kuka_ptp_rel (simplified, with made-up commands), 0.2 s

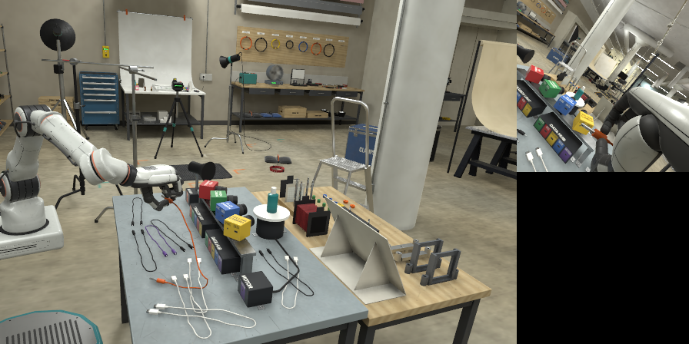R joints 73 30 72 38 93 -126, 472 -535 325, 45 8 -89, 88 15 46, 0, tips 25 51 154, 26 81 156, 9 64 89, -14 60 80, -31 59 72. Torso joints 474. Base. Camera 55 -1654 836, 53 79 -31, 84 -53 8

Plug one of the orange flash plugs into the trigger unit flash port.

PTP_REL {A1 -0.16, A2 -5.74, A3 4.47, A4 7.43, A5 -6.72, A6 5.39}
